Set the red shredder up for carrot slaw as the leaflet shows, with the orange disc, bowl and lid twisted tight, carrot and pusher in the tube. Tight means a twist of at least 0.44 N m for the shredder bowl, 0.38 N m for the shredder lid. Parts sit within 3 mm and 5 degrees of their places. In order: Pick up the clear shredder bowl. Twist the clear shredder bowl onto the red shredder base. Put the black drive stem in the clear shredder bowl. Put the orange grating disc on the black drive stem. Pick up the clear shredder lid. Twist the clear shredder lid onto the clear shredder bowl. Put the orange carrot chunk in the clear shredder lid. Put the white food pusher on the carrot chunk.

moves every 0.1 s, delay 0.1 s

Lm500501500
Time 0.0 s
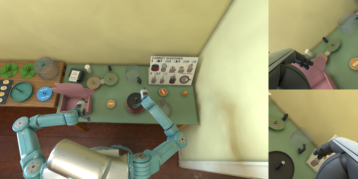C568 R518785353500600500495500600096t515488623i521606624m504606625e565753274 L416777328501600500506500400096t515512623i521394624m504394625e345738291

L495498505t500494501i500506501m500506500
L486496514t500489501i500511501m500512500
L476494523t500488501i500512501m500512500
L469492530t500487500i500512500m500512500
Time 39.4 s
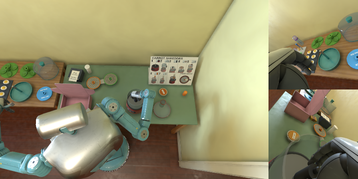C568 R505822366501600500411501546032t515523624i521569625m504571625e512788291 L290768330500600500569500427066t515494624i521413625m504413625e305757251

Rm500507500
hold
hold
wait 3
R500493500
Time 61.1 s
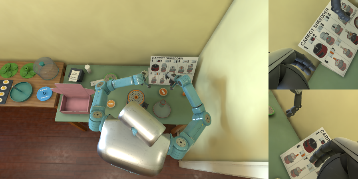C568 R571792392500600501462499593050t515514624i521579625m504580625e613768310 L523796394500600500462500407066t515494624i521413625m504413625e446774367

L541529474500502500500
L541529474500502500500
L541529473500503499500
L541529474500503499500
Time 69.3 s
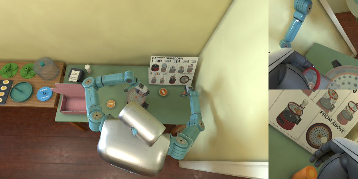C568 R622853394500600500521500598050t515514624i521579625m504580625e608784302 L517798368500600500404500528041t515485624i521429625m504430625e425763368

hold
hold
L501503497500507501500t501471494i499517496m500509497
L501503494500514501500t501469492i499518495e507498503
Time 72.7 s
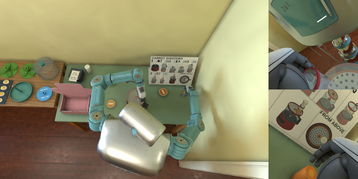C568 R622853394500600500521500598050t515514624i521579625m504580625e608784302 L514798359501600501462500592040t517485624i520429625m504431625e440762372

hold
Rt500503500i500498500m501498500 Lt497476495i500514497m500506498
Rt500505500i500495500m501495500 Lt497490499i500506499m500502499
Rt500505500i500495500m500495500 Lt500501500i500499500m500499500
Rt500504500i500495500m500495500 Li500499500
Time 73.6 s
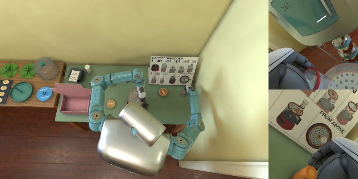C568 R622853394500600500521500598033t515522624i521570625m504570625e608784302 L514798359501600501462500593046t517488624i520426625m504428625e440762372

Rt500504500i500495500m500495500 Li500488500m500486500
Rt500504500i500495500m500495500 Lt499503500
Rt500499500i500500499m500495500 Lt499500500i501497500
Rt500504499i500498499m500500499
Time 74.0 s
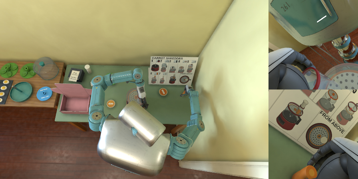C568 R622853394500600500521500598027t515524625i521566626m504565626e608784302 L514798359501600501462500593066t516495625i520413625m504413625e440762372

Rt501509498i500495499m500499499
Rm500500499
R500499500m500498499 L500499500
R500491500i500494498m500497499 L498492498499504501500
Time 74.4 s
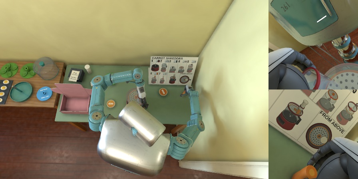C568 R622853394500600500521500598026t515525624i521566626m504566625e608784302 L514798359501600501462500593066t515494625i521413626m504413625e440762372

R498480500500499500500 L497484495499505501500
R491471498500497500500 L498478496
R482468495500496500500 L499475498
R473467492500495500500t500509498i499495499 L499475500
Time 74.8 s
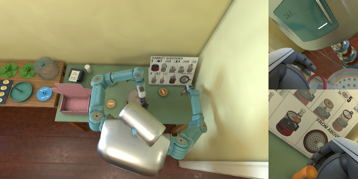C568 R620844394500600500518500598025t515525624i522565625m504565625e611783300 L514792358500600500466500594066t515494625i521413626m504413625e441760372

R467467490500494501500t500510498i499494499 L500476500
R467469489499494501500t500511498i499493498m500497499 L500480500
R470473491499494500500t501511498 L500483500
R475477493500495500500 L500490500
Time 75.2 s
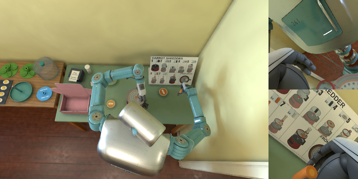C568 R607831390500600500510500599025t515525624i521565625m504565625e615782294 L513782358500600500467500594066t515494625i521413626m504413625e442756374

R478481494500496500500
R482485495500497501500
R486487496500497501500
R492492498
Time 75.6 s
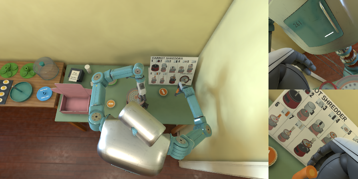C568 R598824387500600501505500600025t515525624i521565625m504565625e617781293 L513780358500600500466500594066t515494625i521413626m504413625e443754374

hold
R499500500499500500500
hold
hold
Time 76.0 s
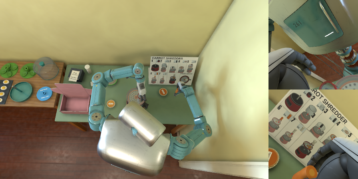C568 R597822387500600500504500600025t515525624i521565625m504565625e617780293 L513781358500600500466500594066t515494625i521413626m504413625e443754374

B499502499
B496510494
B491523486
B486536478
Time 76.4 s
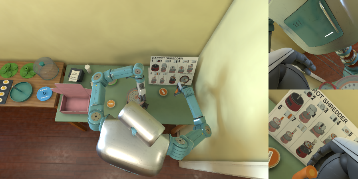C568 R596823386499600500505500600025t515525624i521565625m504565625e615780293 L512781358500600500468500595066t515494625i521413626m504413625e442754374

B482546472
B479553468
B478557465
R500500500 B478558464
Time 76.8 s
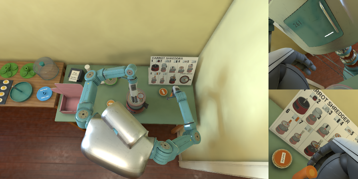C568 R583822376499600500514500599025t515525624i521565625m504565625e596780282 L497781355500600500476500597066t515494625i521413626m504413625e430754378

B479556465
B481551468
B483543473
B487533480
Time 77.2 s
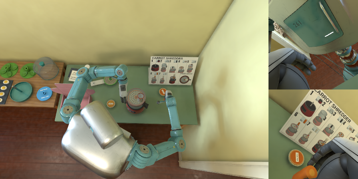C568 R567822366500600500524500597025t515525624i521565625m504565625e571780272 L479780355500600500486500599066t515494625i521413626m504413625e415754384

B491522487
B496509494
hold
hold
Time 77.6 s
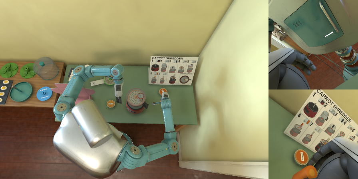C568 R561822363500600500527500596025t515525624i521565625m504565625e559780268 L473781355501600500489500599066t515494625i521413626m504413625e409754387

R500490500500499500500 B500501500
R496477500500497500500
R490466500500496500500
R486463499500495500500
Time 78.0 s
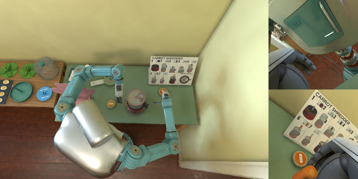C568 R561816364500600500524500597025t515525624i521565625m504565625e560779268 L474781355500600500489500599066t515494625i521413626m504413625e409754387

R480461498500494500500
R472459498500494500500
R465460498500494500500
R462463498500493500500
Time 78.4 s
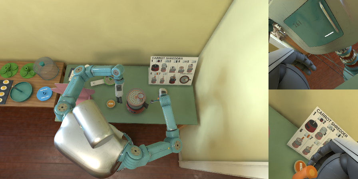C568 R551800363500600500517500599025t515525624i521565625m504565625e562774271 L474781355500600500489500599066t515494625i521413626m504413625e409754387

R462465498500493500500
R462465498499493500500
R461464498499494501500
R461465498500494501500
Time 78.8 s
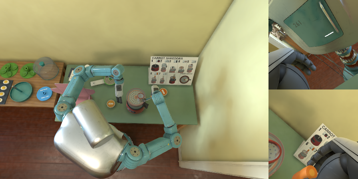C568 R535785362500600500507500600025t515525624i521565625m504565625e562771278 L474781355500600500489500599066t515494625i521413626m504413625e409754387

R465468498500494500500
R469473498500494500500
R472480498500495500500
R475487498500496500500
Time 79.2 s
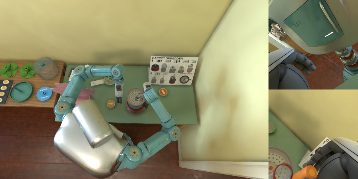C568 R521773361500600500498500600025t515525624i521565625m504565625e559765288 L474781355500600500489500599066t515494625i521413626m504413625e409754387

R481498499
R487507499500498501500
R494508500
R499503500500499500500
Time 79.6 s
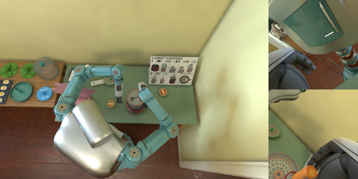C568 R514772360500600500495500600025t515525624i521565625m504565625e557765292 L474781355500600500489500599066t515494625i521413626m504413625e409754387

hold
hold
R500500500
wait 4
R500506500500500501500
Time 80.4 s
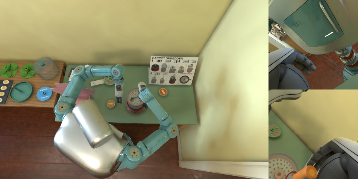C568 R514773361500600500494500600025t515525624i521565625m504565625e557765292 L474781355500600500489500599066t515494625i521413626m504413625e409754387

R501511500
R501514500500500501500
R500514500
R500516500
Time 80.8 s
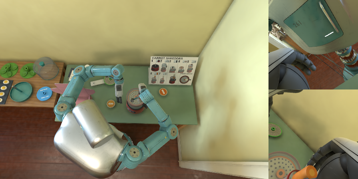C568 R514777361499600500494500600025t515525624i521565625m504565625e557768291 L474781355500600500489500599066t515494625i521413626m504413625e409754387

R500518500
R500517500
R500515500
R501513500
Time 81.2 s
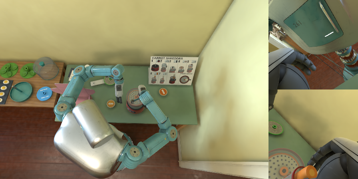C568 R514784361499600500494500600025t515525624i521565625m504565625e556772288 L474781355500600500489500599066t515494625i521413626m504413625e409754387

R501511500
hold
hold
hold
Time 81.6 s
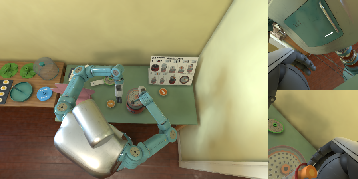C568 R514788361499600500494500600025t515525624i521565625m504565625e556774286 L474781355500600500489500599066t515494625i521413626m504413625e409754387

Rt500505499i500496499m500499500 L492504509500494500500
Rt499500500i500499500m500499500 L484508519500488500500
R499500500t500499500i500501500m500501500 L476511526500483500500
R499498500t500499500i500502500m500502500 L474512529500481500500
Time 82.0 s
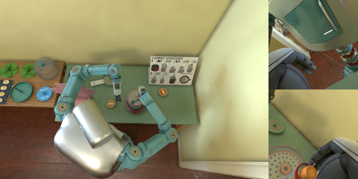C568 R514788361498600500494500600027t515524625i521566625m504565625e556774286 L470783360500600500478500598066t515494625i521413626m504413625e403755388

R500489499t500498500i500503500m500503500 L473513531500481500500
R503479498t500498500i500503500m500503500 L473513531500481500500
R513479494500499500500t500493500i500509500m500509500 L473514531500480500500
R526486487500498500500t501492500i500510500m500511500 L473514531500480500500
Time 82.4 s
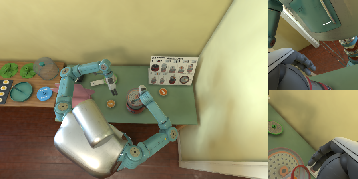C568 R515782360498600500494500600033t515521625i521569625m504569625e557772287 L458788372500600500452500588066t515494625i521413626m504413625e385757387

R537499481500498500500i500508500e520494466 L474513530500480500500
R543510478500497499500t500497500 L474512530500480500500
R545517477499497499500 L473513531500480500500e466493488
R544517478499497499500 L472514531500480500500
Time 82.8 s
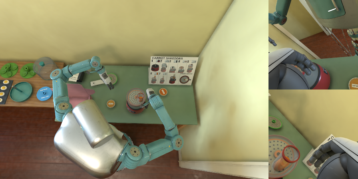C568 R530783352499600500490499600049t515514625i521579625m504579626e564769275 L447794385501600500429501570066t515494625i521413626m504413625e369757382

R541516480500498500500 L473514531500480500500
R537514482500498500500 L474513531501480500500
R532512484 L473513531501481501500
R526510487500498499500 L473513531500481500500
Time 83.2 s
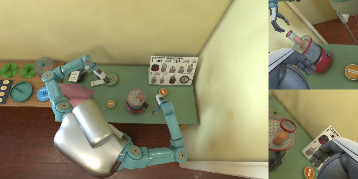C568 R547789344499600500487500599050t515514625i521579625m504579626e568768257 L436799398501600500412500547066t515494625i521413626m504413625e357755377

R521509490 L473513531500480500500
R516507492 L473513531500480500500
R510504495 L473513531500480500500
L473513531500480500500
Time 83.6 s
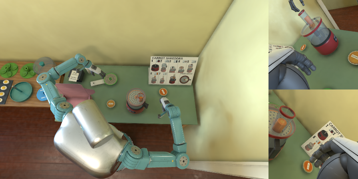C568 R555792340500600500486500599050t515514625i521579625m504579626e569767249 L425805411501600500402501520066t515494625i521413626m504413625e350753372

R500500500 L473514531501480501500
L473513531501480501500
L474513530500481500500
L473513530500480500500
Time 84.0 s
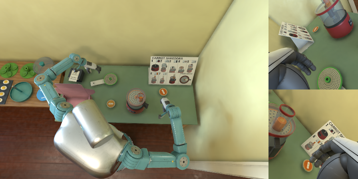C568 R555792340500600500486500599050t515514625i521579625m504579626e569767248 L414810424500600500400500491066t515494625i521413626m504413625e347752370

L473514531501480500500
L473514531501480500500
L474515530500480500500e503501502
L474515530500480500500
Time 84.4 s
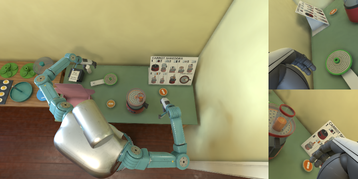C568 R555792340500600500486500599050t515514625i521579625m504579626e569767248 L402816437501600500407500464066t515494625i521413626m504413625e346753369

L475516530501481501500
L476518528500481501500
L479519525500482500500
L482519521501484500500
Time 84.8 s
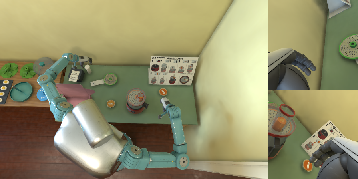C568 R555792340500600500486500599050t515514625i521579625m504579626e569767248 L392823449500600499421500439066t515494625i521413626m504413625e349756371

L487519515501487501500
L490518510500489501500
L495512505
L498504502501498500500
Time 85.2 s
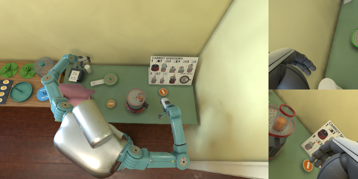C568 R555792340500600500486500599050t515514625i521579625m504579626e569767248 L387831455500600499433500426066t515494625i521413626m504413625e353760373

hold
hold
hold
hold
L502508502
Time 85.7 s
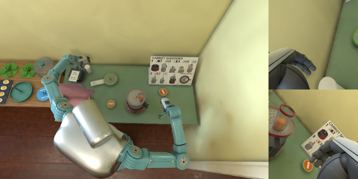C568 R555792340500600500486500599050t515514625i521579625m504579626e569767248 L387831455500600500433500426066t515494625i521413626m504413625e353760373

L504517503
L503521503
L501520501
L500517500
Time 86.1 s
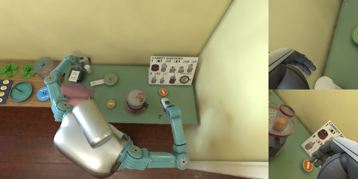C568 R555793340500600500486500599050t515514625i521579625m504579626e569767248 L388836456500600500433500426066t515494625i521413626m504413625e357764374

L500514500
L500508500
hold
hold
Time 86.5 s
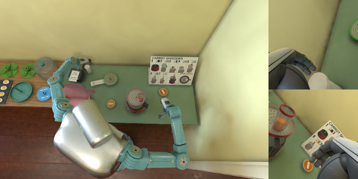C568 R555792340500600500486500599050t515514625i521579625m504579626e569767248 L388842456500600500433500426066t515494625i521413626m504413625e361767374

hold
Lt500495500i500504500m500505501
hold
L500500500499499500500i500504500m500505500
Lt500496500i500505500m500505500
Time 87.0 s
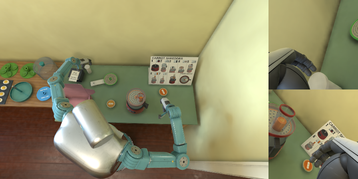C568 R555792340500600500486500599050t515514625i521579625m504579626e569767248 L388842456500600500433500426060t515491625i521416626m504417626e360767374

L500500500500500500500t500496500i500505500m500506500
Lt500496500i500505500m500505500
Lt500496500i500505500m500506500
Lt500496500i500505500m500506500
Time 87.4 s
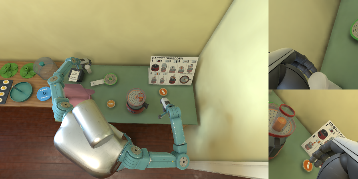C568 R555792340500600500486500599050t515514625i521579625m504579626e569767248 L387842456500600500434500425049t515487625i521422626m504423626e361767374

Lt500501500i500505500m500506500
Lt500497500i500502500m500501500
Lt500491499i500503499m500501499
Lt500485498i500506499m500502499
